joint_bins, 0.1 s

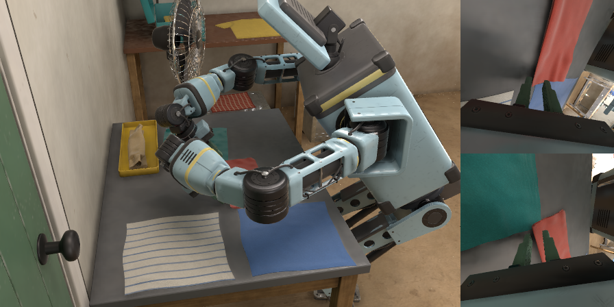R joints 130 -10 -109 44 -48 109 -48, 493 31 795, -61 -14 -78, -76 -16 62, 21. L joints 123 45 -90 91 122 -107 -27, 451 238 796, -62 -13 -77, -75 -17 64, 21. Torso joints 254. Base. Camera 382 1228 1554, 4 -85 -53, -100 -4 -2

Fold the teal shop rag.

135 136 129 144 125 118 133 54 132 130 130 134 123 131 132 54 128 128 128 128
